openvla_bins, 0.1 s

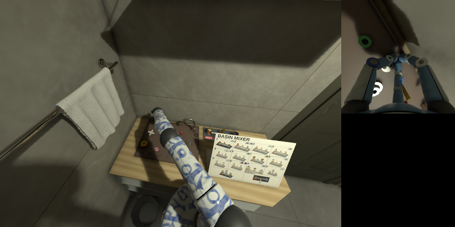R -71 81 1064, 8 35 93, 94 -34 5, 6, tips 0 -11 146, 9 5 147, -10 6 147. Base. Camera 835, 0 -71 -71

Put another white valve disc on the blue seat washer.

128 128 128 128 128 128 11 128 128 128 128 128 128 128 128 128 128 128 128
